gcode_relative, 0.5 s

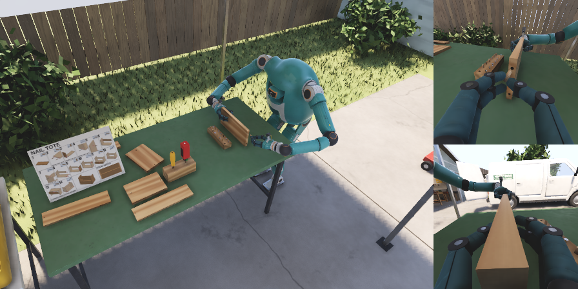R 499 -52 102, -1 100 -1, 100 1 0, 28, tips 0 -23 146, 12 22 147, -12 22 147. L 497 219 118, 25 -94 -22, -97 -26 0, 0, tips 0 10 145, 12 -8 147, -12 -6 145. Base. Camera 1509 1234 1359, -43 -60 -68, -84 54 5

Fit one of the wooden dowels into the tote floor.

T2 G91 G1 X-0.6 Y-2.5 Z-3.3 A-0.2 B0.1 C0.3 S0.0
